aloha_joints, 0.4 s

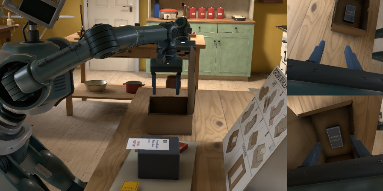R joints 119 15 -109 74 -60 88 -35, 510 -54 139, 1 0 -100, -100 1 -1, 72. L joints 98 38 -77 52 122 -95 -68, 585 221 170, 0 -64 -77, -100 0 0, 50. Torso joints 248. Base. Camera 478 -1391 500, -3 96 -27, 100 4 1
[1.706, 0.664, -1.350, 0.916, 2.136, -1.658, -1.190, 0.45, 2.080, 0.256, -1.900, 1.295, -1.053, 1.531, -0.615, 0.65, 0.248, 0.000, 0.000, 0.000]

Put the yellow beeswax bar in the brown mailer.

[1.705, 0.664, -1.350, 0.916, 2.135, -1.657, -1.190, 0.45, 2.177, 0.532, -1.939, 1.496, -1.063, 1.570, -0.670, 0.59, 0.249, 0.000, 0.000, 0.000]
